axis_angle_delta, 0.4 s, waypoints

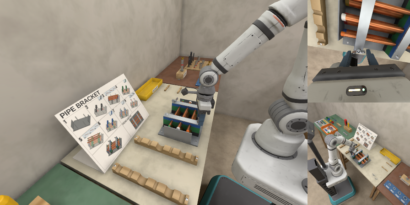R 361 121 111, 1 0 -100, 51 -86 1, 46. Base. Camera 185 661 558, 55 -63 -54, -77 -64 -4

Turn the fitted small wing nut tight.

position: 1.2 -1.0 0.4; rotation: 0.16 0.02 0.99 1.5
base: 0.0 0.0 0.0
